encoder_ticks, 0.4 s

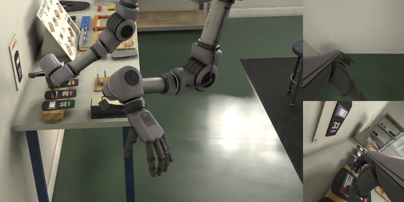R joints 11 7 54 -32 -87 121, 368 -465 62, -8 -11 -99, -43 -89 13, 44, tips 14 17 124, 23 77 125, 5 76 125, -11 40 66, -27 38 59. L joints 11 -2 94 -43 -98 96, 464 377 258, 19 7 -98, 18 -98 -4, 96, tips 15 12 123, 26 -105 124, 5 -106 125, -16 -106 122, -40 -102 103. Torso joints 666. Base. Camera 980 1209 1040, -47 -71 -52, -83 56 -1
2173,2133,2665,1679,1054,3422,44,14,17,124,23,77,125,5,76,125,-11,40,66,-27,38,59,2168,2026,3114,1561,934,3136,96,15,12,123,26,-105,124,5,-106,125,-16,-106,122,-40,-102,103,666,0,0,2048

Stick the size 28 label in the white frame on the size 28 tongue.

2164,2143,2691,1687,1039,3408,44,16,17,125,24,77,125,5,76,125,-11,40,65,-27,38,60,2167,2026,3115,1561,933,3135,96,15,12,123,26,-105,124,5,-106,125,-16,-106,122,-40,-102,103,665,0,0,2048
